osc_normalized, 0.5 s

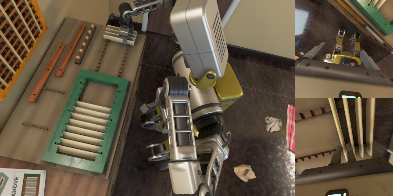R 254 -489 63, -3 -6 -100, -38 -92 6, 18. L 217 103 285, 0 0 -100, 0 -100 0, 110. Base. Camera 403 340 950, -20 -42 -89, -97 20 12

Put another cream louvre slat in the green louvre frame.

[0.000, -0.003, -0.045, -0.002, -0.005, 0.000, 0.68, 0.000, 0.000, 0.000, 0.000, 0.000, 0.000, -1.00, 0.000, 0.000, 0.000]
